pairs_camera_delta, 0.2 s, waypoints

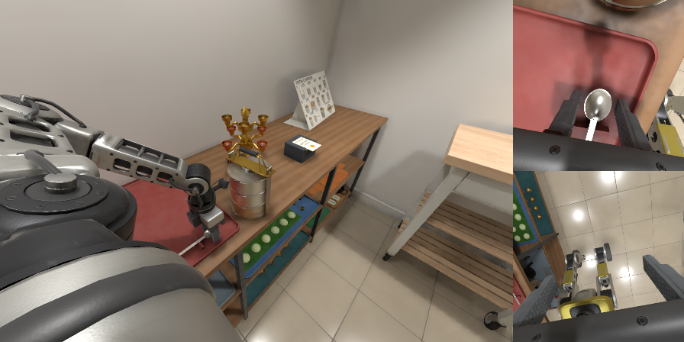R 348 28 63, 0 79 62, 71 43 -56, 110. L -139 184 564, 0 79 61, 70 43 -56, 44. Base. Head 45 38. Camera 1314, 0 -79 -62

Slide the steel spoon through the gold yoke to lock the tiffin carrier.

L: position x=+0 y=+1 z=+0 rotation rx=+0.1 ry=+0.0 rz=+0.0 | head pan=-0.1 tilt=+0.0
